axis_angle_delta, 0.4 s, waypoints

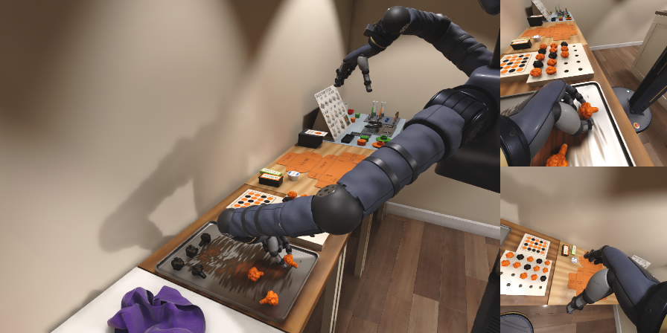R 440 35 476, 0 0 -100, 100 0 0, 96, tips 15 -12 123, 21 106 124, 4 106 125, -13 107 122, -28 104 102. L 342 414 46, -50 -25 -83, -45 89 0, 19, tips 15 -22 124, 15 -70 125, 6 -43 69, -10 -40 61, -21 -40 55. Base. Camera -187 1017 673, 69 -60 -40, -66 -75 1

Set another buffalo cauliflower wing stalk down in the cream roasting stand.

right position: 0.0 -0.1 0.0
left position: 3.5 -6.7 5.2; rotation: 0.24 -0.80 -0.55 31.4; gripper: 0.6; thumb: 0.1 -0.4 0.0; index: 0.1 0.4 0.0; middle: 0.0 -0.1 -0.2; ring: 0.0 -0.1 -0.2; little: 0.0 -0.1 -0.2
base: 0.0 0.0 0.0
